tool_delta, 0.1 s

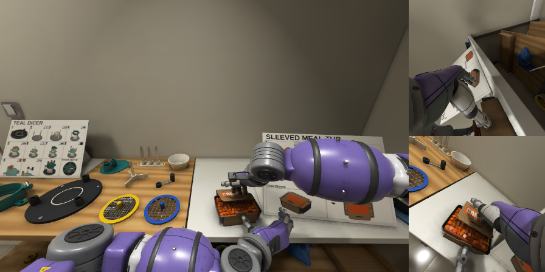R 123 366 354, 1 99 -10, -9 11 99, 0, tips 65 96 80, 23 109 123, 5 84 111, -13 78 106. L 179 388 309, 8 34 94, -100 7 5, 96, tips 16 7 124, 21 -106 124, 4 -106 125, -13 -107 122. Base. Camera 1318, 0 34 94, 100 0 0

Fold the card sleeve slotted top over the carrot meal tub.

R500500500500500500500t500500500i494500499m500500501r500501500 L500500500500500500500t500501499i500500500m500500500 B500500500
